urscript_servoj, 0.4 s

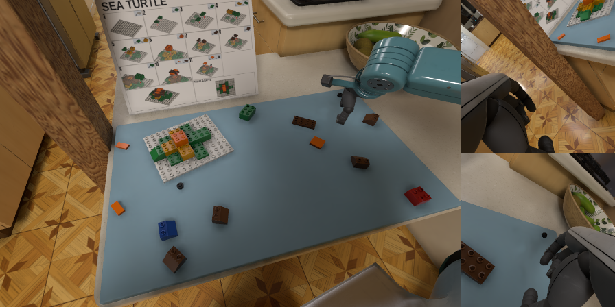R joints 58 85 -52 119 46 -79 86, 486 -478 72, 0 1 -100, 68 -74 -1, 26, tips 17 18 106, 16 75 108, 7 44 74. L joints 92 102 -77 129 91 -51 2, 428 383 136, 0 0 -100, -91 42 0, 26, tips 16 -18 106, 16 -75 107, 6 -44 74. Torso joints 172. Base. Head -24 52. Camera 198 -31 471, 56 -25 -79, -41 -91 0
servoj([1.0209, 1.4880, -0.9128, 2.0761, 0.8083, -1.3850, 1.4978]) # right
rq_move(186) # right
set_thumb([0.017, 0.018, 0.106]) # right
set_index([0.016, 0.075, 0.108]) # right
set_middle([0.007, 0.044, 0.074]) # right
servoj([1.6110, 1.7839, -1.3521, 2.2480, 1.5847, -0.8978, 0.0414]) # left
rq_move(185) # left
set_thumb([0.016, -0.018, 0.106]) # left
set_index([0.016, -0.075, 0.107]) # left
set_middle([0.006, -0.044, 0.074]) # left
set_torso([0.172])
set_base([0.000, 0.000, 0.0000])
set_head([-0.4188, 0.9091])

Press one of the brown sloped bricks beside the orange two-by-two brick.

servoj([0.9562, 1.5964, -0.9368, 1.9378, 0.8335, -1.2647, 1.5513]) # right
set_middle([0.006, 0.043, 0.073]) # right
servoj([1.6109, 1.7833, -1.3518, 2.2481, 1.5836, -0.8988, 0.0423]) # left
rq_move(183) # left
set_thumb([0.015, -0.018, 0.107]) # left
set_base([0.000, 0.000, 0.0001])
